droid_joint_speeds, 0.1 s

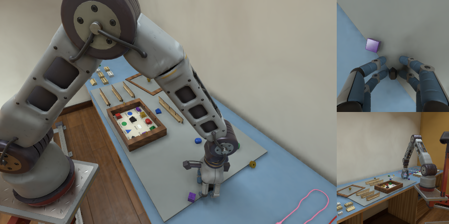R joints 79 39 107 0 35 -90, 409 -521 786, -1 3 -100, 98 19 0, 27, tips 18 -22 147, 18 22 147, -18 21 146, -18 -22 147. Torso joints 345. Base. Camera 53 -458 1402, 76 15 -63, 19 -98 0

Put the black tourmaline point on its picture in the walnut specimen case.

[0.00, 0.00, 0.00, 0.00, 0.00, 0.00, 0.79, 0.000, 0.020, 0.000, 0.000, -0.020, 0.000, 0.000, -0.021, -0.002, 0.000, 0.020, 0.000, 0.000, 0.000, 0.000, 0.00]
